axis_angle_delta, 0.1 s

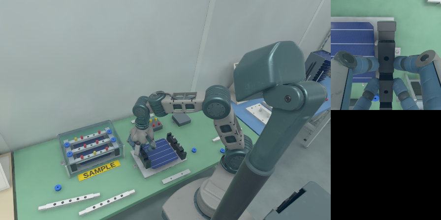R 422 145 119, -1 1 -100, 72 69 0, 33, tips 0 -25 156, 27 0 157, 0 27 157, -26 0 157. Base. Camera -150 453 921, 62 -45 -64, -52 -85 10

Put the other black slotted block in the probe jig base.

position: 0.0 0.0 -0.3; gripper: 1.9; thumb: 0.0 1.3 -0.5; index: -1.9 0.0 -0.9; middle: 0.0 -2.2 -1.0; ring: 2.1 0.0 -1.0
base: 0.0 0.0 0.0
